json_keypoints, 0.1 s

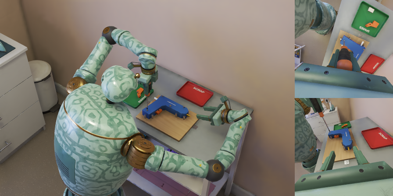R 568 -163 119, -25 88 -41, 96 27 -1, 56. L 405 58 203, 0 1 -100, 91 42 0, 29. Base. Camera -445 -1040 1514, 43 56 -70, 79 -61 0
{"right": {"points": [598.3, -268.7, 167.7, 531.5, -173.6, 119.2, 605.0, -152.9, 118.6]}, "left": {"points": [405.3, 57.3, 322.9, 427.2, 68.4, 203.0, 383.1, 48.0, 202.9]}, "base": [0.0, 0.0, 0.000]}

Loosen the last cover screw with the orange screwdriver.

{"right": {"points": [598.2, -268.6, 167.7, 531.4, -173.6, 119.1, 604.9, -152.9, 118.6]}, "left": {"points": [404.3, 58.3, 323.4, 413.7, 57.8, 203.4, 393.8, 59.4, 203.5]}, "base": [0.1, -0.2, 0.000]}
